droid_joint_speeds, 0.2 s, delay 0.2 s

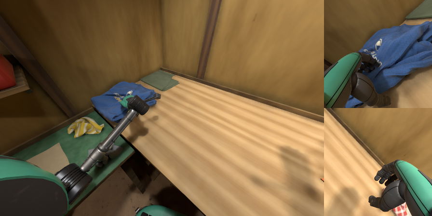R joints 94 106 -82 127 65 -50 39, 459 -420 993, 20 -3 -98, 97 -13 20, 38, tips 15 20 124, 21 73 125, 4 73 125, -13 74 122, -28 76 110. L joints 22 27 -17 114 -24 -97 63, 529 335 870, 21 28 -94, -57 -74 -35, 76, tips 14 -1 125, 21 -92 125, 4 -92 125, -13 -92 122, -27 -93 107. Torso joints 227. Base. Head 17 34. Camera 147 26 1283, 70 24 -67, 29 -96 -4

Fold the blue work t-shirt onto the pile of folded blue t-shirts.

[0.00, 0.00, 0.00, 0.00, -0.01, 0.00, 0.01, 0.61, 0.000, 0.000, 0.000, 0.000, 0.000, 0.000, 0.000, 0.000, 0.000, 0.000, 0.000, 0.000, 0.000, 0.000, 0.000, 0.21, 0.51, -0.40, 0.00, 0.44, -0.17, 0.47, 0.21, 0.000, 0.000, 0.000, 0.000, 0.000, 0.000, 0.000, 0.000, 0.000, 0.000, 0.000, 0.000, 0.000, 0.000, 0.000, 0.002, 0.000, 0.000, 0.00, 0.00, 0.00]
